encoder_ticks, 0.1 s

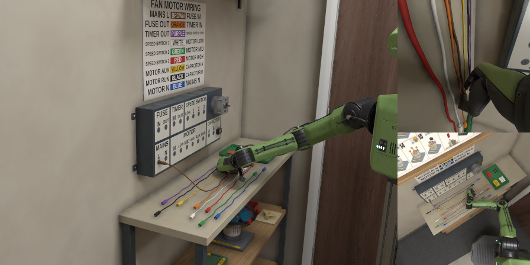R joints -10 61 94 -93 34, 314 -657 4, -59 -54 -60, 68 -73 -1, 2, tips 16 34 106, 18 57 108, 6 44 74, -10 40 66. Torso joints 664. Base. Camera 1205 846 647, -42 -87 -25, -90 43 2
1938,2741,3119,992,2436,2,16,34,106,18,57,108,6,44,74,-10,40,66,664,0,0,2048

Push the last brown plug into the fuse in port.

1936,2737,3116,994,2434,0,18,43,102,20,47,103,6,44,71,-10,40,63,664,0,0,2048
